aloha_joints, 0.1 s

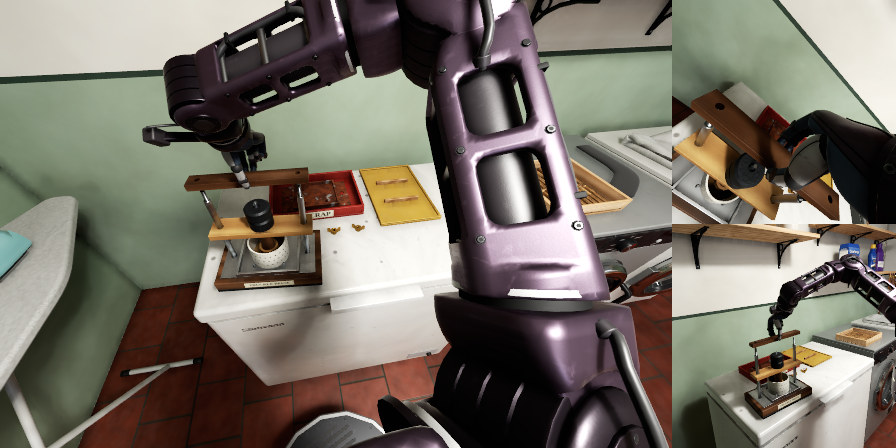R joints 131 23 -126 100 87 -72 96, 545 -94 290, -1 -3 -100, 90 -43 0, 28, tips 13 18 104, 20 59 105, 5 58 105, -8 35 49, -18 35 44. Torso joints 699. Base. Head -30 46. Camera 121 -42 571, 59 -35 -73, -50 -86 0
[2.293, 0.394, -2.204, 1.746, 1.523, -1.253, 1.680, 0.35, 0.013, 0.018, 0.104, 0.020, 0.059, 0.105, 0.005, 0.058, 0.105, -0.008, 0.035, 0.049, -0.018, 0.035, 0.044, 0.699, 0.000, 0.000, 0.000, -0.528, 0.811]

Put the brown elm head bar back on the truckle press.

[2.290, 0.398, -2.205, 1.751, 1.516, -1.245, 1.690, 0.17, 0.013, 0.026, 0.103, 0.020, 0.055, 0.104, 0.005, 0.054, 0.103, -0.008, 0.035, 0.048, -0.018, 0.035, 0.044, 0.699, 0.000, 0.000, 0.000, -0.527, 0.811]
